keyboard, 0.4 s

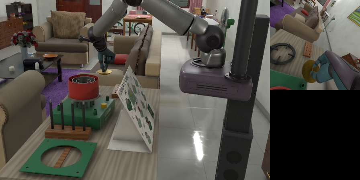R -153 431 1489, 0 100 0, 41 0 91, 4, tips 15 33 124, 16 58 125, 6 45 63, -10 43 56, -22 42 51. Base. Camera 666, 1 35 94, 100 -3 0

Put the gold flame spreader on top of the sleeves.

> a54 r38 s70 x4
